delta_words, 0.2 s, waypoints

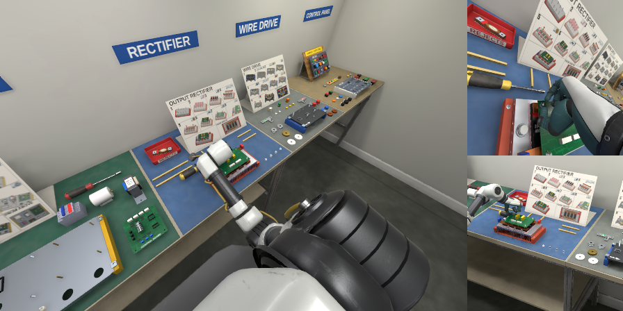R -84 616 517, -1 100 7, -21 -8 97, 6, tips 17 32 106, 18 62 108, 7 43 72, -10 41 62, -21 40 56. Base. Head -40 48. Camera 699, 0 74 67, 100 0 0

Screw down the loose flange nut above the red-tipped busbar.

R left 2 up 1 away 1 ccw 25 tipleft 1 open 1t500500500i500499500m500500500r500500501l500500502 B500500500
